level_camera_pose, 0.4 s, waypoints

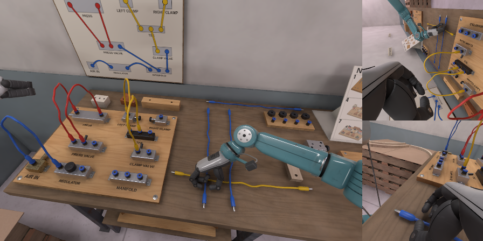R 80 570 234, -8 86 -50, -99 0 16, 10, tips 18 30 106, 18 65 108, 6 44 74. L -376 250 342, 6 64 77, -100 0 7, 0, tips 18 -36 106, 19 -58 108, 6 -44 74. Base. Head -7 46. Camera 584, 0 72 70, 100 0 0
R520643309492586450401500516010t500500500i500500500m500500500 L406562336506564577400500507000t500500500i500500500m500500500 B500500500 E500500

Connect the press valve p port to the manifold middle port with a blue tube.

R520647307493586449401500515000t500506499i501493498m500500498 Lt500500501
